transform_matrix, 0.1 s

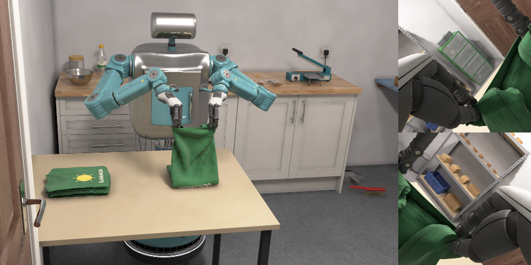R 557 -49 247, 28 9 -95, 91 29 30, 0, tips 14 37 125, 22 49 125, 3 46 125. L 558 95 246, 28 -9 -96, -90 31 -29, 0, tips 15 -37 125, 21 -50 126, 3 -46 125. Base. Camera 2229 -354 856, -91 22 -35, 21 98 5
right matrix: -0.306 0.909 0.283 0.557 0.952 0.292 0.092 -0.049 0.001 0.298 -0.955 0.247; gripper: 0.000; thumb: 0.014 0.037 0.125; index: 0.022 0.049 0.125; middle: 0.003 0.046 0.125
left matrix: -0.325 -0.904 0.278 0.558 -0.946 0.312 -0.090 0.095 -0.005 -0.292 -0.956 0.246; gripper: 0.000; thumb: 0.015 -0.037 0.125; index: 0.021 -0.050 0.126; middle: 0.003 -0.046 0.125
base: 0.000 0.000 0.000

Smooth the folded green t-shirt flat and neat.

right matrix: -0.306 0.898 0.315 0.581 0.952 0.288 0.104 -0.049 0.003 0.332 -0.943 0.255; thumb: 0.018 0.065 0.112; index: 0.019 0.031 0.116; middle: 0.005 0.039 0.120
left matrix: -0.325 -0.893 0.311 0.582 -0.946 0.306 -0.107 0.094 0.001 -0.329 -0.944 0.253; thumb: 0.018 -0.066 0.112; index: 0.019 -0.030 0.117; middle: 0.005 -0.038 0.121
